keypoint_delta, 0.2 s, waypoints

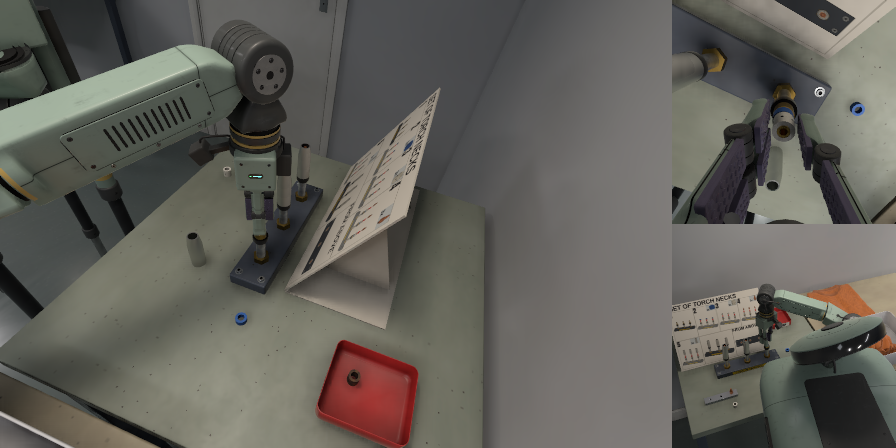R -72 393 381, 0 100 1, 13 1 -99, 23. Base. Camera 526, 10 71 70, 99 -14 0

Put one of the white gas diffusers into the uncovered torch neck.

R500500500500500505500500495 B499500500
